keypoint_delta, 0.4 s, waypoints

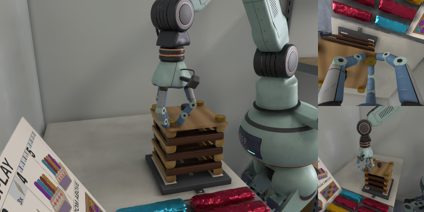R 29 247 654, 0 100 0, -100 0 0, 29, tips 0 -23 146, 19 11 146, -20 11 146. Base. Camera 444, 0 31 95, 100 0 0

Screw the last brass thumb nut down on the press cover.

R500500500484500542516500458t500499501i501500501m499501501
